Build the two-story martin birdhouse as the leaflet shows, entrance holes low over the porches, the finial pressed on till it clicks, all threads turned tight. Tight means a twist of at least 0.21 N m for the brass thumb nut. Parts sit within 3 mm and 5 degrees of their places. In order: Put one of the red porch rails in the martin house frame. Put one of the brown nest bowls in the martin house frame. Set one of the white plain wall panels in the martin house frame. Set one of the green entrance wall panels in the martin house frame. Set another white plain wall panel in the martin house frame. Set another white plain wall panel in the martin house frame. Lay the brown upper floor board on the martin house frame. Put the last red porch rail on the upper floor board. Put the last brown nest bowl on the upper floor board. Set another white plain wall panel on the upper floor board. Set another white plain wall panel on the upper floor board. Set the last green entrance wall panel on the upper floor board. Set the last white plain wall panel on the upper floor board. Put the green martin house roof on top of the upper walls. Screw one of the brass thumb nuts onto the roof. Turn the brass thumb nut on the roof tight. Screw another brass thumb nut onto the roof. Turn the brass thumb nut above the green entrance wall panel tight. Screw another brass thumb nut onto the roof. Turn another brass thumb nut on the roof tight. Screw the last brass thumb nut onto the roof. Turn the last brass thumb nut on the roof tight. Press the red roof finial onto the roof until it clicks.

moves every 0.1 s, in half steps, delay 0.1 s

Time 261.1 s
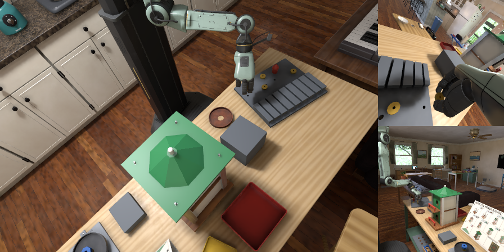C558 R527698413499600504492504400018t520537649i530575649m508575650r486552568e444626467

R474424419502468500500
R469428423500468500500
R467428425500468502500
R463430428500468502500
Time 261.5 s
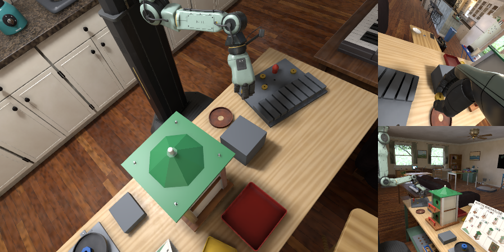C558 R521682396497600506517506402018t520537649i530575649m508575650r486552568e442626469

R457430426500468500500
R453428428500468500500
R447428430500468500500
R443430432500468502500
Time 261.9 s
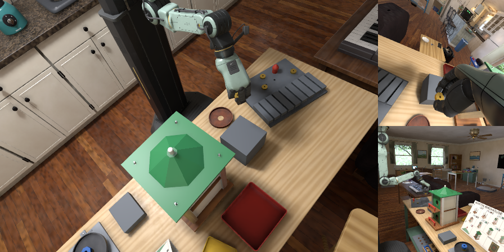C558 R511666379496600506541507409018t520537649i530575649m508575650r486552568e446626467

R441430435500468502500
R437432437500468500500
R431432437500466500500
R423430439502464502500
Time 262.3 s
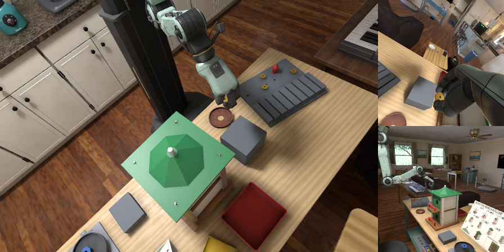C558 R498650365496600505562506422018t520537649i530575649m508575650r486552568e450626454

R417432440502462502500
R413438440500460500500
R407452444500458498500
R406468450500456498500
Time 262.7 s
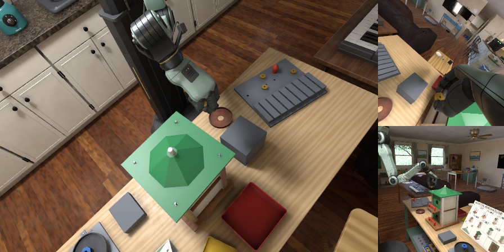C558 R482637353495600503580506441018t520537649i530575649m508575650r486552568e449623438

R416492458498458496500
R430512465498464494500
R453518478498474496500
R473514487498484498500
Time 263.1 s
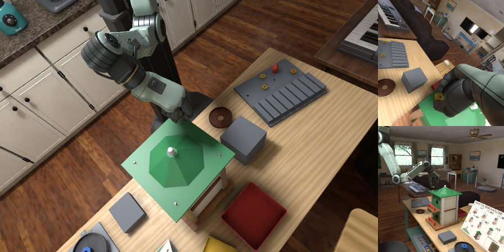C558 R462635343499600500596501471018t520537649i530575649m508575650r486552568e440616422

R488508497500492500500
hold
R500500500
hold
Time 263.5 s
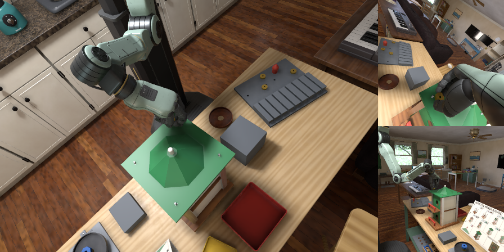C558 R459637342500600500597500476018t520537649i530575649m508575650r486552568e440616421

R500500500500500500500i500496499
hold
hold
hold
Rt499507498i499498500m499496499
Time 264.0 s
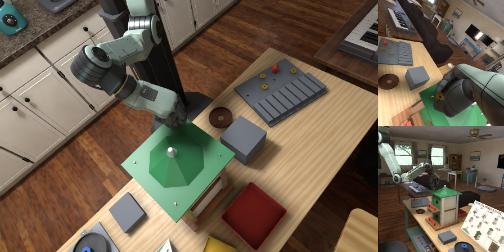C558 R459637342500600500597500476018t520538648i531575649m508575650r486552568e440616421

hold
hold
R506504506t500507498m500495498
R513508511
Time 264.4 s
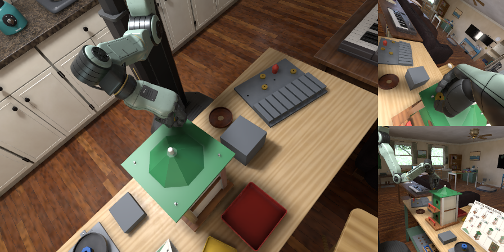C558 R460637342500600500597500476019t519538648i531575650m507576650r486552568e440616422

R513512511
R508516510502500498500
R504516506
R500512502
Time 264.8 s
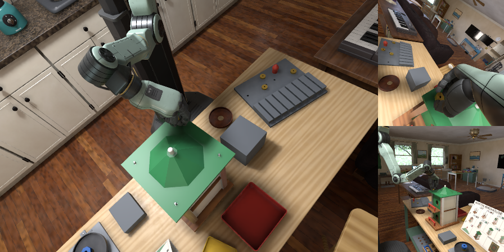C558 R462640344500600501597500476019t519538648i531575650m508576650r486552568e441617424

R500508500
hold
hold
Rt500510498i500497499
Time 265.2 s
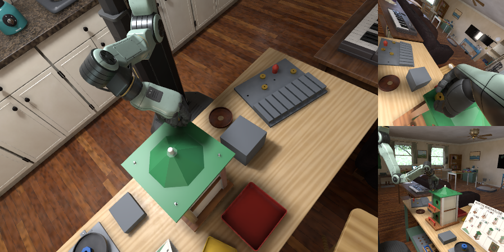C558 R462641344501600500597500476019t519537648i531575650m508575650r486552568e441617425

Rt501511497i500496498m500495498
Rt501512497
Ri499496499m500494498
R500500500
hold
R500500500500512500500t500509497i499497499m500495498
R500500500500526500500t500507498i500498499m500496499
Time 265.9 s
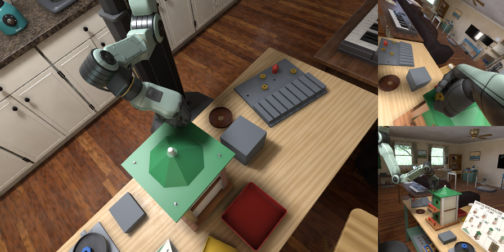C558 R462641344501600501596500473018t519537648i531574649m508575649r486552568e441618425

R500502500498550500500t500508498
R500502500498572502500
R502500502500580500500t500509498i499497500
R502500500500580500500t500510497i499496499m500495498
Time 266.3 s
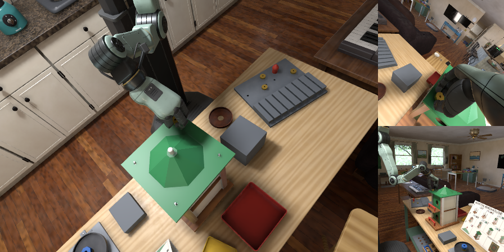C558 R462641344501600500572500431019t519538648i531575649m508575650r486552568e443622438

R500502500498578500500t501511497i499495499m500494498
R500502502498574500500
R500500502498566502500
R500500500500548502500
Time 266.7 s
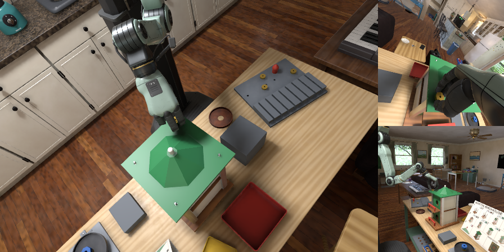C558 R462641344501600500530499405018t519538648i531575650m508575650r486552568e446625447

R500500500500530500500
R500500500500514500500
hold
hold
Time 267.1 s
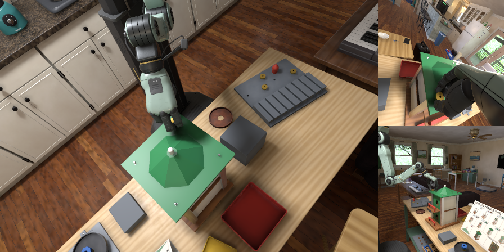C558 R462641344501600499511499401018t519538648i531575650m508575650r486552568e447625450

R498500500500498500500t501507498i499497499m500496498
R498500500498494500500t500502500i500499500m500499500
R498500500498488500500t500499500i500501500m500501500
R498500500496478500500
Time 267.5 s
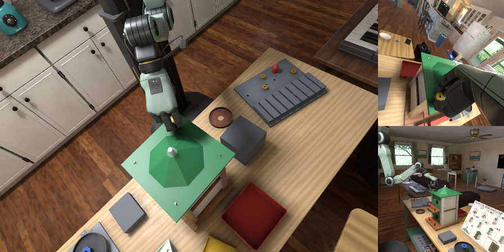C558 R462641344501600498514498401019t520537648i532575650m508576650r486552568e447625450

R496500500492458498500t500499500i500501500m500501500
R494500498488440495500i500501500m500502500
R494498496486432493500t500496500i500504500m500504500
R494498494488430491500t499493500i500507500m500507500r500498504
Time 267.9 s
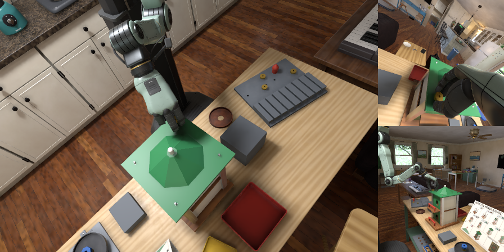C558 R461641344504600492548491413023t520535649i532577650m508578650r486552568e445625450

R496496492489428488500t499492500i499506500r500497507
R498498490489424486500t500496500r500497508
R498496490491426486500r500499506
R498498494495444488500r500499505
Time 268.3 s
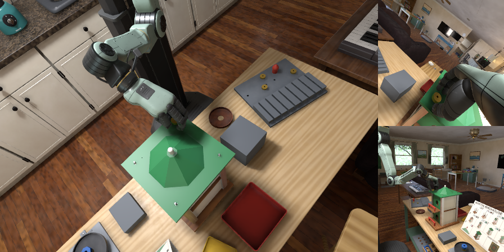C558 R461640342520598490588478458036t519528649i531583650m508584650r487549576e439621434

R500498496498464492500
R500498498500482496500
Rr500500501
hold
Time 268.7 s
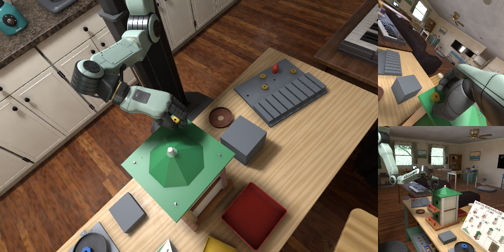C558 R461640342525597492593474474036t520528649i531583650m508584650r487548579e437619429

hold
hold
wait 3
R506500502
R512500505
